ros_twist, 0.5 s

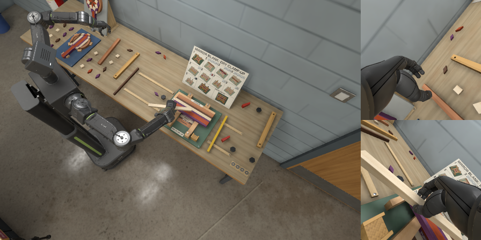R 517 -442 111, 16 14 -98, 72 66 21, 15, tips 13 27 104, 20 54 105, 5 54 105, -9 35 47, -18 35 43. L 523 287 231, 0 0 -100, -100 0 0, 40, tips 13 -13 104, 20 -66 105, 5 -65 105, -9 -34 55, -18 -33 50. Base. Camera 158 -966 1355, 26 30 -92, 75 -66 0

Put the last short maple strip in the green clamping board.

right_twist: {linear: {x: 0.028, y: -0.178, z: 0.023}, angular: {x: 0.01, y: -0.02, z: -0.70}}
right_gripper: {position: 0.000}
right_thumb: {thumb_x: 0.000, thumb_y: 0.000, thumb_z: 0.000}
right_index: {index_x: 0.000, index_y: 0.000, index_z: 0.000}
right_middle: {middle_x: 0.000, middle_y: 0.000, middle_z: 0.000}
right_ring: {ring_x: 0.000, ring_y: 0.000, ring_z: 0.000}
right_little: {little_x: 0.000, little_y: 0.000, little_z: 0.000}
left_twist: {linear: {x: 0.000, y: 0.000, z: 0.000}, angular: {x: 0.00, y: 0.00, z: 0.00}}
left_gripper: {position: 0.040}
left_thumb: {thumb_x: 0.000, thumb_y: 0.000, thumb_z: 0.000}
left_index: {index_x: 0.000, index_y: 0.000, index_z: 0.000}
left_middle: {middle_x: 0.000, middle_y: 0.000, middle_z: 0.000}
left_ring: {ring_x: 0.000, ring_y: 0.000, ring_z: 0.000}
left_little: {little_x: 0.000, little_y: 0.000, little_z: 0.000}
cmd_vel: {linear: {x: 0.000, y: 0.000}, angular: {z: 0.000}}
